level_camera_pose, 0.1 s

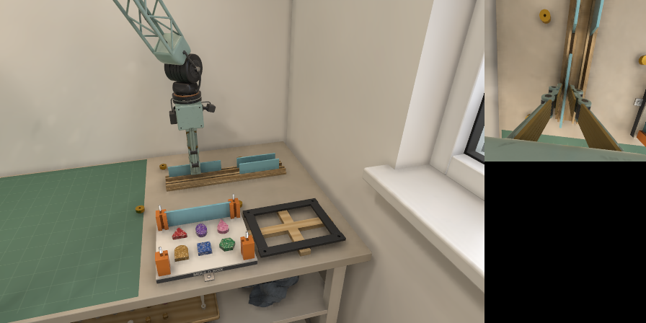R -180 557 977, 0 100 0, 22 0 -98, 18. Base. Camera 1404, -1 48 87, 100 3 0
R455639494500600500522500402018 B500500500

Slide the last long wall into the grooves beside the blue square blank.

R455639494500600500522500402000
